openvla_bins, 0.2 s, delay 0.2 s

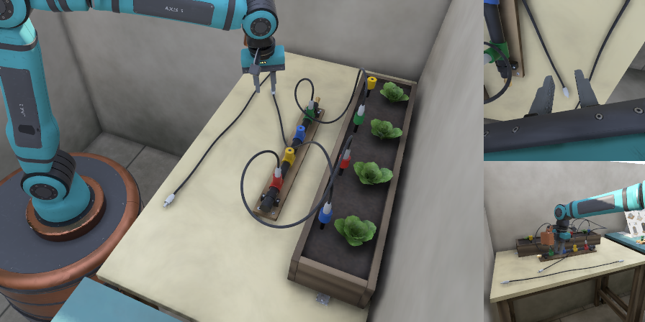R 66 -208 1082, 12 59 80, -99 6 10, 32. Camera 762, 0 -68 -74

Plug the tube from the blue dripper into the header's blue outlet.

136 128 153 163 127 135 74
